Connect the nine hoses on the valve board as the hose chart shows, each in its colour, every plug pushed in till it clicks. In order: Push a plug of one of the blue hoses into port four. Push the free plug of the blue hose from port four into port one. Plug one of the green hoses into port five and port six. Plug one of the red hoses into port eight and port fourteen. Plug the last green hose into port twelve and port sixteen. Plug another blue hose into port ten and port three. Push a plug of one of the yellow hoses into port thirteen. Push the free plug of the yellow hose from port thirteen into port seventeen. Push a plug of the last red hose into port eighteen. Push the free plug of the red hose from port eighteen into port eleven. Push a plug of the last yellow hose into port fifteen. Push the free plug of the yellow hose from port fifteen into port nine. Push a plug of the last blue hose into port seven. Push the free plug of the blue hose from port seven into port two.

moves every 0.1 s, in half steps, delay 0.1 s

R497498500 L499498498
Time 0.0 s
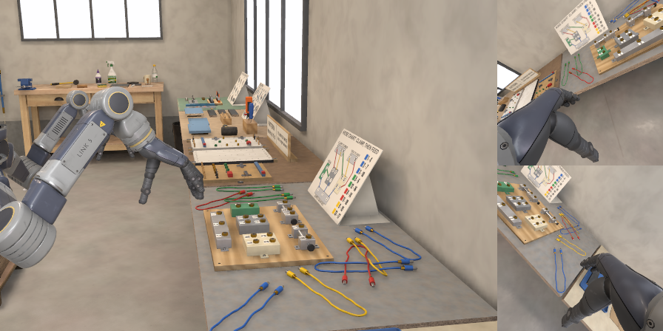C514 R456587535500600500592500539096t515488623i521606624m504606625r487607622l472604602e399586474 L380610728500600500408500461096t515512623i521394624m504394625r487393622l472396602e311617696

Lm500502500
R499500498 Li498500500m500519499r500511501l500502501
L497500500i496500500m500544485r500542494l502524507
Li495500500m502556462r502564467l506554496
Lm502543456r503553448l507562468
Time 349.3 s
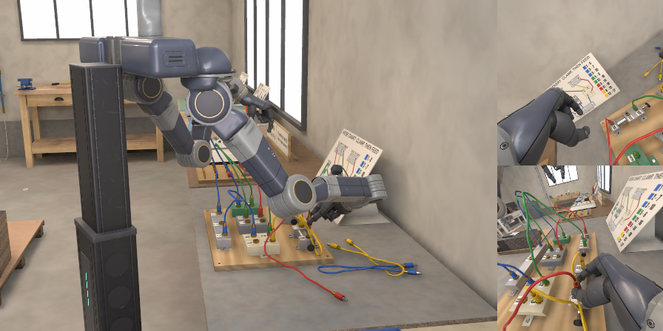C514 R546640641428569505507500600002t516535624i517559626m507546561r490544555l478543550e524598563 L512587726514599502402514488014t515473624i515432626m507456574r490459565l479461559e454599684

hold
hold
Rt502518494i502483494l501499501
hold
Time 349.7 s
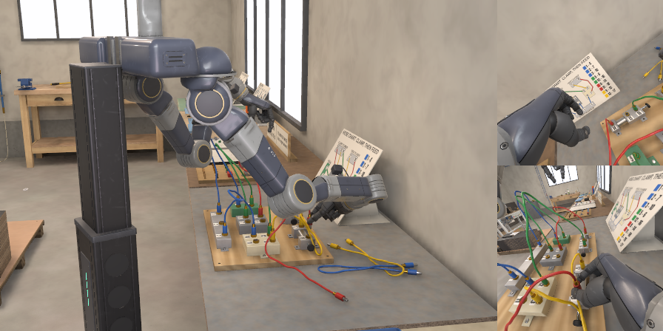C514 R546640641428569505507500600003t516535625i516558626m507546563r490544555l478543550e524598563 L512587726514599502402514488014t515473624i515432626m507456574r490459565l479461559e454599684

hold
L497500500
Rt501518494i503481493
hold
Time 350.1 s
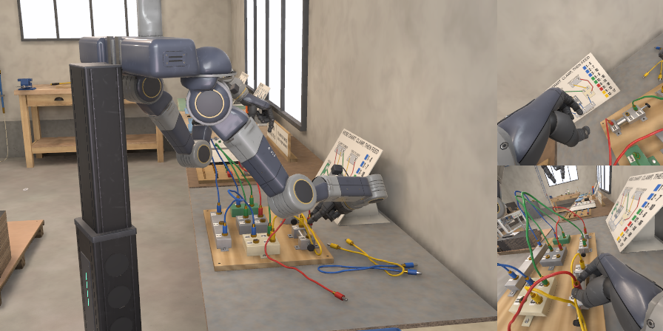C514 R546640641428569505507500600003t516535625i516559626m507546563r490544555l478542551e524598563 L512587726514599502402514488014t515473624i515432626m507456574r490459565l479461559e454599684

hold
hold
hold
hold
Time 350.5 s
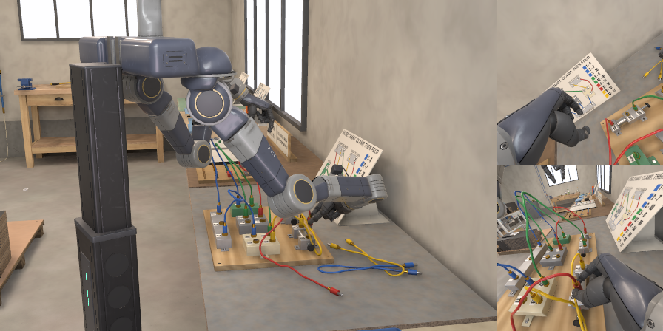C514 R546640641428569505507500600003t514534625i516558626m507546563r490544555l478542551e524598563 L512587726514599502402514488014t515473624i515432626m507456574r490459565l479461559e454599684

R497502500498500501500
R497508500498500504500
R497512500498500507500
R497516500496500508500
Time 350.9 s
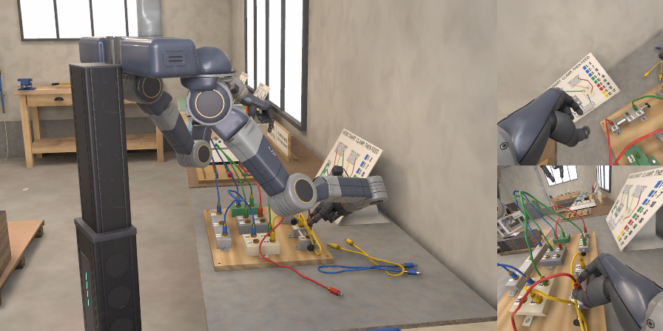C514 R546641641426567505507501600003t514534625i516558626m507546563r490544555l478542551e525597564 L512587726514599502402514488014t515473624i515432626m507456574r490459565l479461559e454599684

R497514500496500508500
R496510498496500505500
hold
R499500498
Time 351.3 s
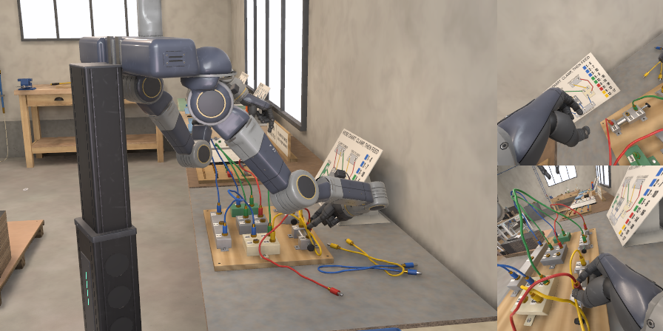C514 R545644641423564503507504600003t514534625i516558626m507546563r490544555l478542551e526596567 L512587727514599502402514488014t515473624i515432626m507456574r490459565l479461559e454599684

hold
hold
R498498497503500500500
R498498497506500501500t503516495i503484494
R496502498t502515496i502485495
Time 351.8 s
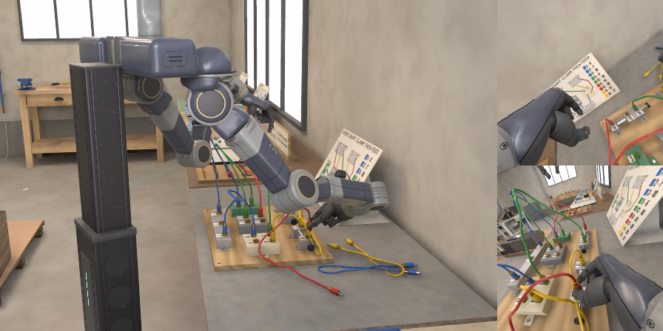C514 R546644641423564503507503600003t514534625i516558626m507546563r490544555l478542551e526596567 L512587726514599502402514488014t515473624i515432626m507456574r490459565l479461559e454599684

R497506500t502514496i502486495
R499510498t502513496
R499510498i502486496
R498508497i502487496
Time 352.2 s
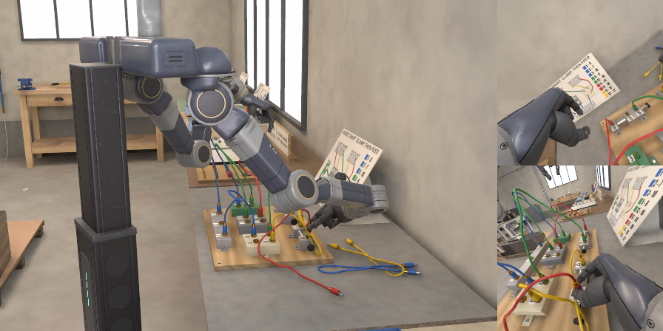C514 R546645641423563504507501600003t514534625i516558626m507546563r490544555l478542551e526596567 L512587726514599502402514488014t515473624i515432626m507456574r490459565l479461559e454599684

R498508497t502515496i503485495
R496508495t502517495i503483494
Rt502518494i503481493
Rt502521493i503479492
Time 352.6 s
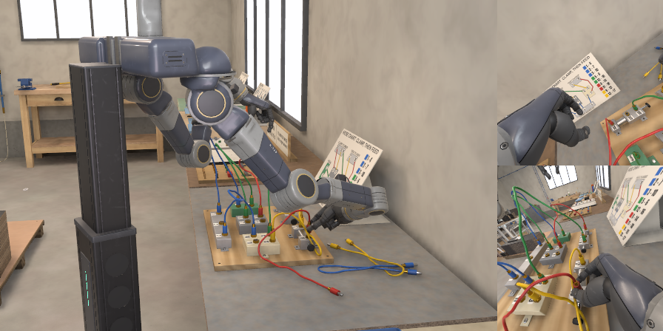C514 R546646641423563505507501600003t515535625i517558626m507546563r490544555l478542551e526596568 L512587726514599502402514488014t515473624i515432626m507456574r490459565l479461559e454599684

R498506497t502522492i503477491
Rt502523491i503476490
hold
hold
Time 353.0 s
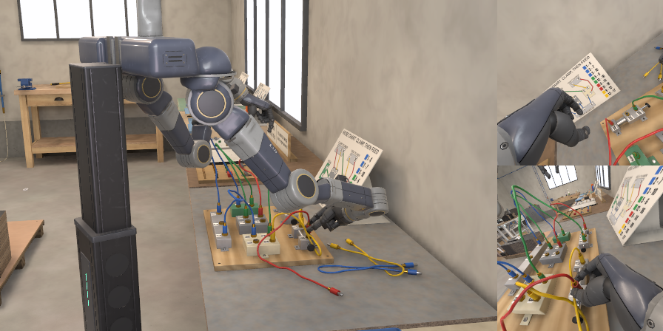C514 R546646641423563505507501600002t516535625i520558627m507546563r490544555l478542551e526596568 L512587726514599502402514488014t515473624i515432626m507456574r490459565l479461559e454599684

hold
hold
hold
R498504497t504529487i506471486m500499500
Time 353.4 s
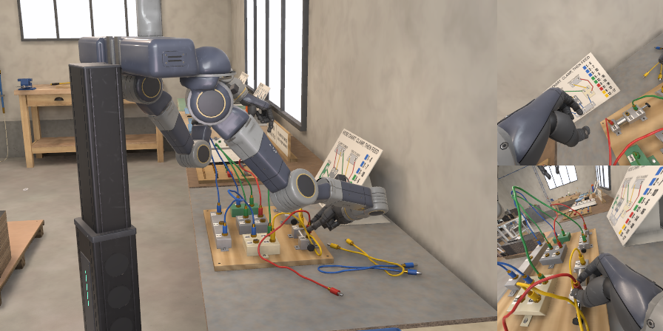C514 R545646641423563505507501600002t515534625i516558626m507546563r490544555l478542551e526596568 L512587727514599502402514488014t515473624i515432626m507456574r490459565l479461559e454599684

R498508497t504531487i506470485
R499512496
R499516496
R499516496
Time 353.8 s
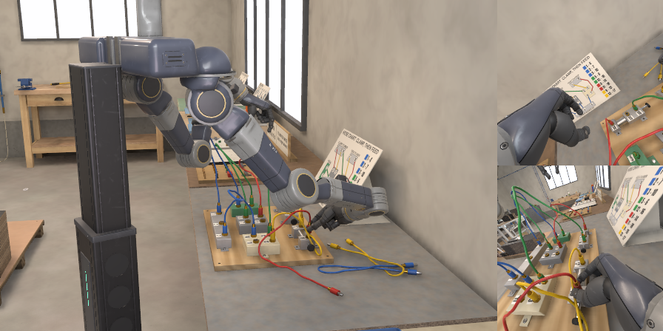C514 R546646641423563505507501600002t515535625i516557626m507545563r490544555l478542551e526595569 L512587726514599502402514488014t515473624i515432626m507456574r490459565l479461559e454599684

hold
hold
hold
R497514492t503538481i507463479
R496518491t504540479i508461477
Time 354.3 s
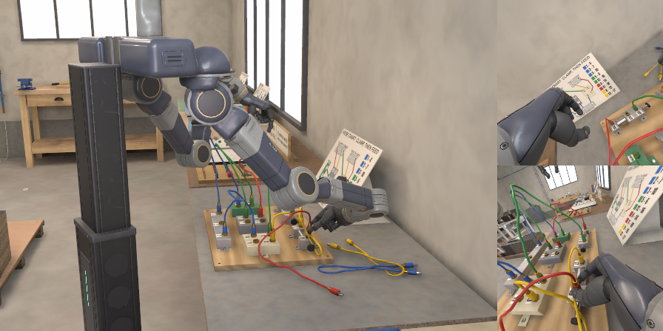C514 R546647642422563505507501600002t517535625i516557626m507545563r490544555l478542551e527595570 L512587727514599502402514488014t515473624i515432626m507456574r490459565l479461559e454599684

R496520491
R497522492t504540479
hold
hold
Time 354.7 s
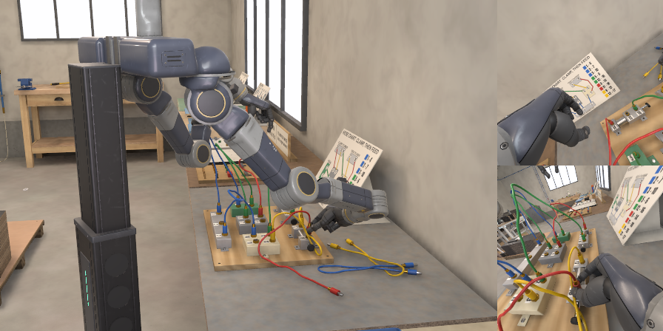C514 R546648642422563505507500600001t518535625i517558626m507545563r490544555l478542551e527595570 L512587727514599502402514488014t515473624i515432626m507456574r490459565l479461559e454599684

hold
R495506494496500491500t502536482i507464480m500500501r500499501
R495496496495500479500t499521491i503479490m500499505r500498504l501499503
R494494495496500471500t498503498i500498497m499499508r500498507l501498507
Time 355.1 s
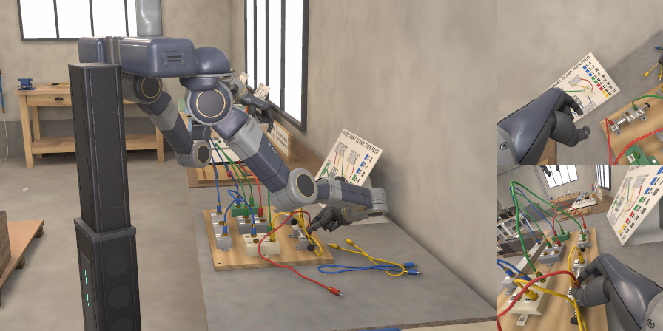C514 R546648642425567505507501600001t517535625i516558626m507545563r490543556l478542551e526596569 L512587727514599502402514488014t515473624i515432626m507456574r490459565l479461559e454599684

R491490494497500465500t498496500i499505499m499499509r500498508l500499505
R490480497499500458500t497495500i495505499m499500507l500499503
R490472497498500454500i497504500m500500502r500499503l500500502e469518461
R489472498498500450500t498496500i498501500m500500502r500500502
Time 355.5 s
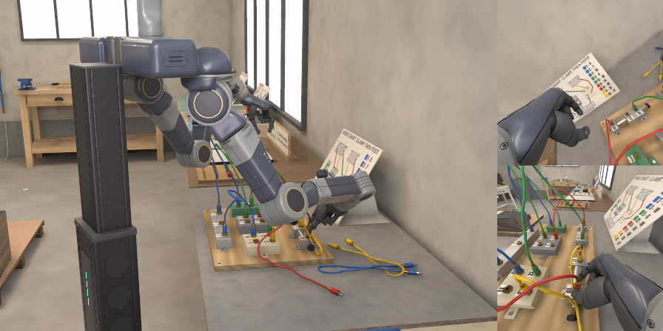C514 R545645641447585503507501600006t516532624i516563625m506543573r490540564l478540557e519602560 L512587726514599502402514488014t515473624i515432626m507456574r490459565l479461559e454599684

R487476499497498448500i499500500l500500502
R487486499497498448500t499500500i500499500r500500501
R488494501499500451500t501505500i501496500l501499501
R493496500500500470500i501495500
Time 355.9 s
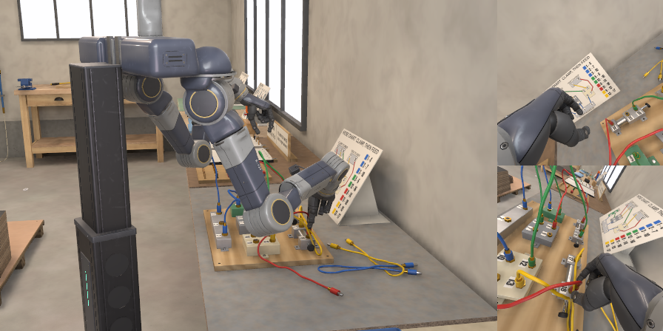C514 R545642641484599501507500600009t514530624i515563625m506543574r490540566l478540559e510606554 L512587726514599502402514488014t515473624i515432626m507456574r490459565l479461559e454599684

Rt501505500i501495500
R499500498499500498500t500505500i500495500
Rt500505500i500495500
Rt500505500
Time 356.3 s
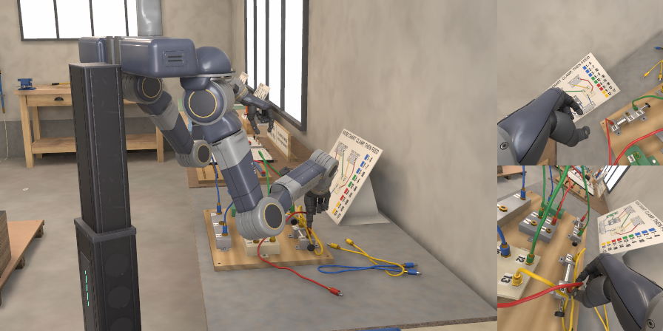C514 R544642641493600500508500600001t515535625i516558626m506543574r490540566l479539559e505608553 L512587726514599502402514488014t515473624i515432626m507456574r490459565l479461559e454599684

R499500498t500506500i500500499
Rt500508499i500501499
Rt500505499i500497500
Rt500508497i501491498m500500499r500500499
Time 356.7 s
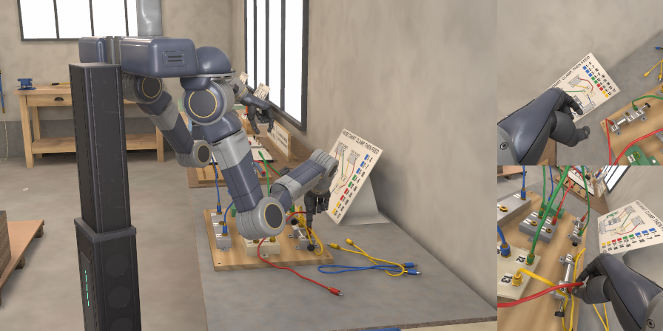C514 R544642641493600500508500600000t515538626i516559626m506544574r490540566l479539559e506608553 L512587726514599502402514488014t515473624i515432626m507456574r490459565l479461559e454599684

Rt501512495i502486496m500500497r500500497l500501498
Rt501516494i503483494l501500497
R499502498m500500497r500500497
R499508498m500500497r500500497l501500498
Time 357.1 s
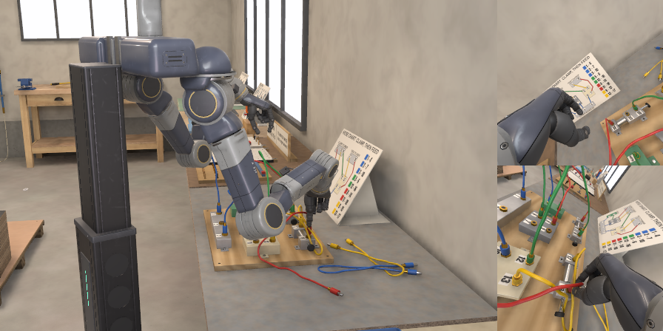C514 R545642641493600500508500600000t515537625i516556626m506544572r490540564l479539557e506608553 L512587726514599502402514488014t515473624i515432626m507456574r490459565l479461559e454599684

R500516497m500500497r500500497l500500498
R502524496m500500497r500500497l500500498
R502532496m500500497r500500497l500500498
R502536496
